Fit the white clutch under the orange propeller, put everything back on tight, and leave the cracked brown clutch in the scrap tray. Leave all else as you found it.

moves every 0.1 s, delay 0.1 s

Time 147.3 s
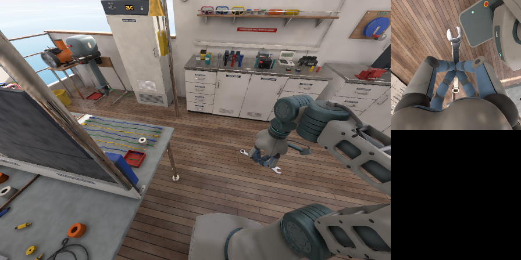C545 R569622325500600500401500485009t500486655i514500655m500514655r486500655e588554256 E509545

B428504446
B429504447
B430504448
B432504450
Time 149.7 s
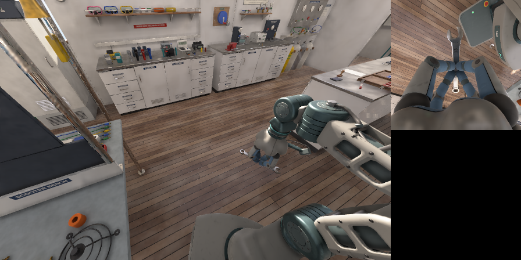C545 R569622325500600500401500485009t500486655i514500655m500514655r486500655e589554256 E509545

hold
B499500499
B495500496
B489500489
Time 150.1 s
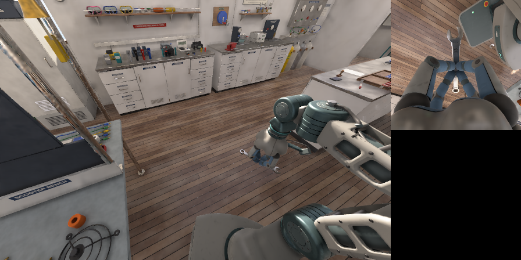C545 R569622325500600500401500485009t500486655i514500655m500514655r486500655e589554256 E509545

B483500482
B477500477
B471501472
B465501466
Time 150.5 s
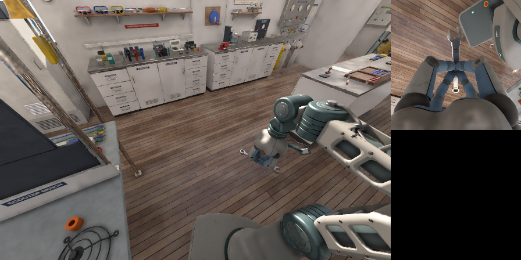C545 R569622325500600500401500485009t500486655i514500655m500514655r486500655e588554256 E509545

B460501461
B455501455
B450502447
R501499499 B446503442
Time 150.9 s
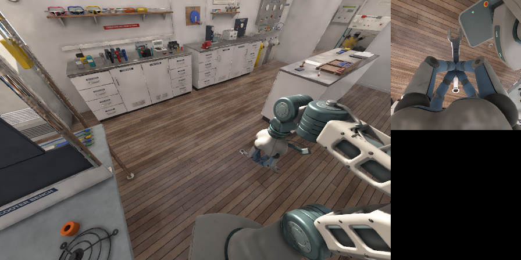C545 R569622325500600500401500485009t500486655i514500655m500514655r486500655e589553256 E509545

B443503438
B439503436
B436504432
B433505428
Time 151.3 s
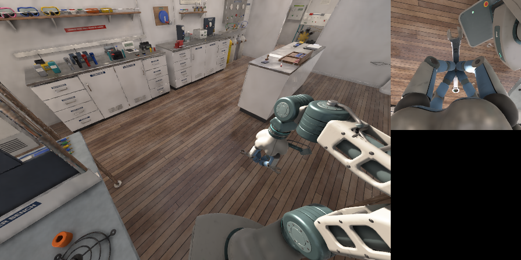C545 R569622325500600500401500485009t500486655i514500655m500514655r486500655e588554256 E509545

B431505426
B429505427
B428505425
B428505424
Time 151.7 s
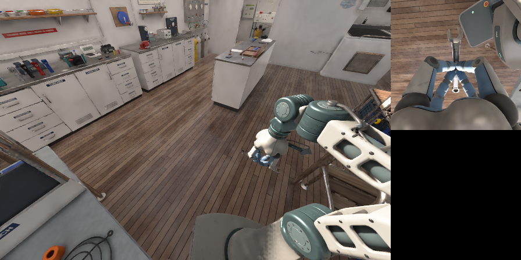C545 R569622325500600500401500485009t500486655i514500655m500514655r486500655e588554256 E509545

R500500500 B428506424
B428506424
B429505426
B431505429
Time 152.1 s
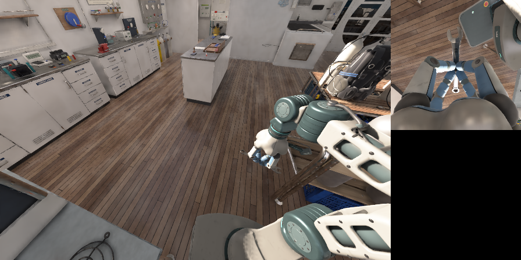C545 R569622325500600500401500485009t500486655i514500655m500514655r486500655e588554256 E509545

B433505430
R499500500 B436505432
B439505437
B442504441
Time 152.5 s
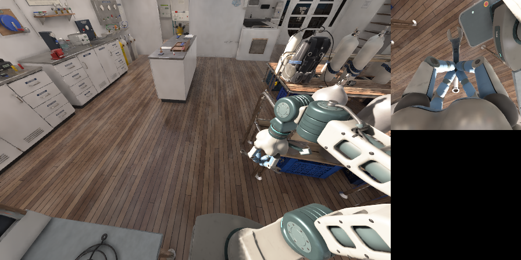C545 R569622325500600500401500485009t500486655i514500655m500514655r486500655e588554256 E509545

B446504446
B450503450
B454503456
B460502463
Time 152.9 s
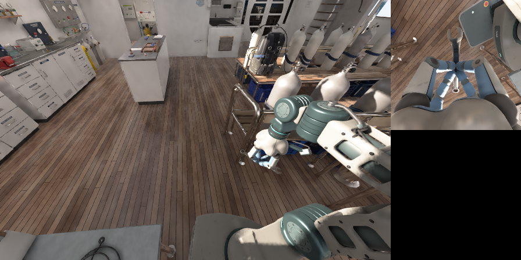C545 R569622325500600500401500485009t500486655i514500655m500514655r486500655e588554256 E509545

B465502468
R499500502 B471501474
B476501480
B482501486
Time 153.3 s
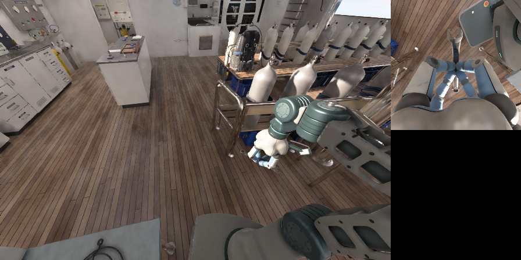C545 R569622325500600500401500485009t500486655i514500655m500514655r486500655e589554256 E509545

B488501491
B495500497
hold
hold
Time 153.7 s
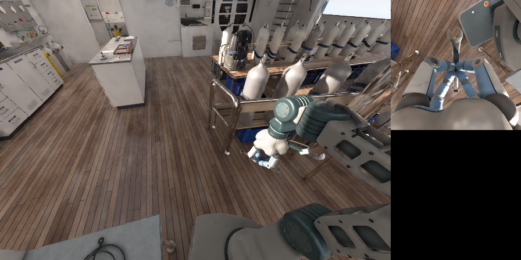C545 R569622326500600500401500485009t500486655i514500655m500514655r486500655e589554256 E509545

hold
B500500500
B500500502
B500500506
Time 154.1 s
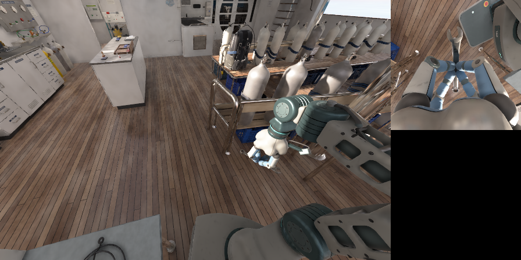C545 R569622325500600500401500485009t500486655i514500655m500514655r486500655e589554256 E509545

B500500511
B500500518
B500500524
B500500529
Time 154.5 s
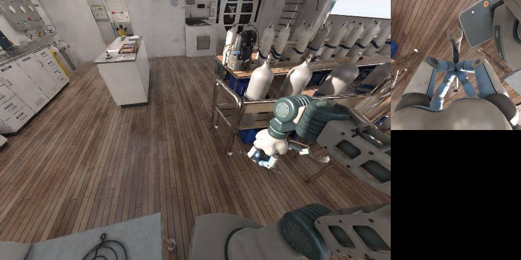C545 R569622325500600500401500485009t500486655i514500655m500514655r486500655e589554256 E509545

R499500500 B500500534
B500500539
B500500545
B499500550
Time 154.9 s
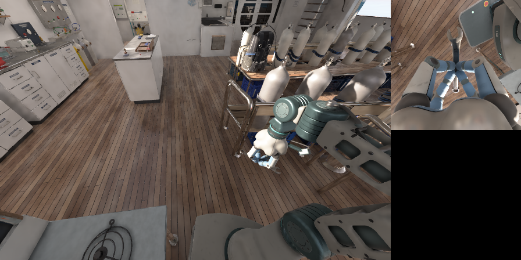C545 R569622325500600500401500485009t500486655i514500655m500514655r486500655e589554256 E509545

B499500554
B500500558
B500500562
B500500566
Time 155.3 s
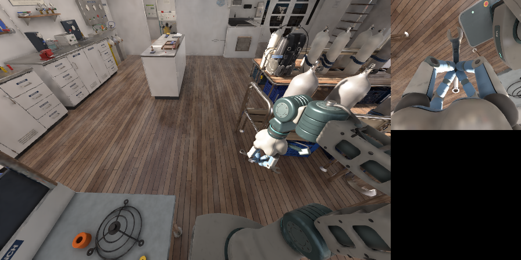C545 R569622325500600500401500485009t500486655i514500655m500514655r486500655e589554256 E509545

B499500570
B499500573
B500500576
B500500578
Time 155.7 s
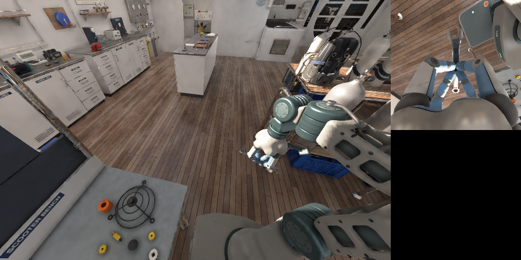C545 R569622325500600500401500485009t500486655i514500655m500514655r486500655e589554256 E509545

R499500501 B499500580
B499500582
B500500585
B500500585
